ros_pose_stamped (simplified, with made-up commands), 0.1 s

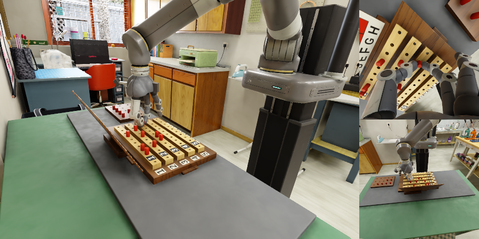R 590 -130 75, -5 -5 -100, -73 -68 7, 7, tips 0 -15 174, 30 95 177, 0 15 178, -30 94 176. Camera 817 528 362, -47 -80 -37, -87 49 6
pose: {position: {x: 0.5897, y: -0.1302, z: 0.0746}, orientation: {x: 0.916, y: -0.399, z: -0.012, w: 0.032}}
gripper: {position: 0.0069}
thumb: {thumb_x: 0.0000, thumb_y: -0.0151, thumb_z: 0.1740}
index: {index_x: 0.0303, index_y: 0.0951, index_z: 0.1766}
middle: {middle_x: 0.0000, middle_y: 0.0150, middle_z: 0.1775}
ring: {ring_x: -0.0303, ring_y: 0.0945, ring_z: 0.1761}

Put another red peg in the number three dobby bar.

pose: {position: {x: 0.5897, y: -0.1303, z: 0.0745}, orientation: {x: 0.916, y: -0.398, z: -0.014, w: 0.033}}
gripper: {position: 0.0095}
thumb: {thumb_x: 0.0000, thumb_y: -0.0177, thumb_z: 0.1740}
index: {index_x: 0.0303, index_y: 0.0944, index_z: 0.1767}
middle: {middle_x: 0.0000, middle_y: 0.0166, middle_z: 0.1776}
ring: {ring_x: -0.0303, ring_y: 0.0948, ring_z: 0.1759}
